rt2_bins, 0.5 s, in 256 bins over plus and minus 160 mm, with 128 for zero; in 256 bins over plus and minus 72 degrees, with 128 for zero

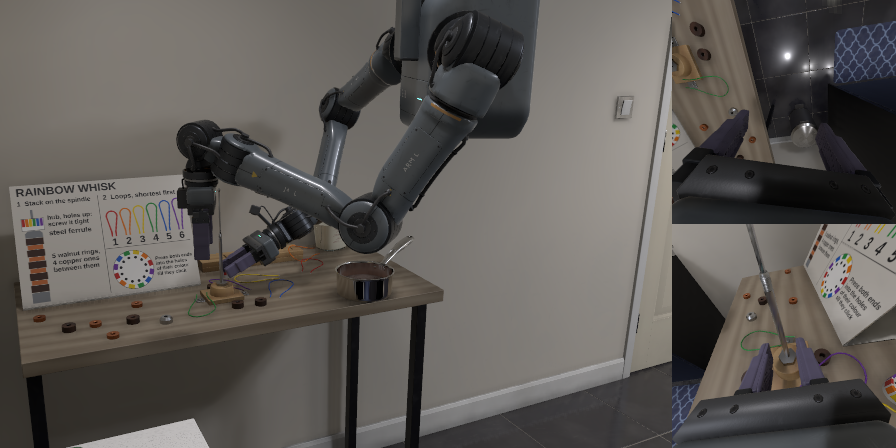R 465 -280 75, 83 31 -45, 35 -94 0, 34. L 499 19 226, 0 0 -100, 0 100 0, 94. Base. Camera 403 1297 617, -12 -96 -26, -99 12 2

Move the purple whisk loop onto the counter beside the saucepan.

0 109 105 126 127 169 95 163 128 128 128 128 128 128 0 128 128 128
